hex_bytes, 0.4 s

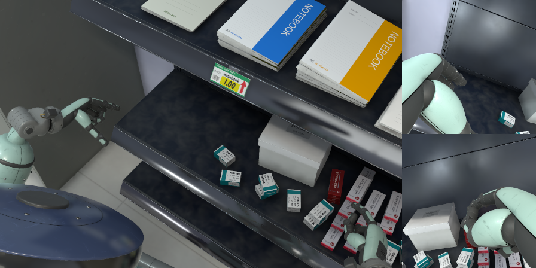R 246 988 488, -48 65 59, 70 -12 70, 0, tips 33 78 95, 29 110 122, 6 40 64, -10 38 59. L -294 982 804, 76 63 -12, -15 -1 -99, 71, tips 15 12 123, 16 -104 124, 6 -44 80, -10 -40 72. Camera 1250, -5 79 61, 100 6 0

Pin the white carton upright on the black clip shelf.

7F581B8277F486A889FFF8008008008008008008008008008008008008187F28397FE81C7BA4ED8017C480B80084A80B8007FC7D77FF8027E4
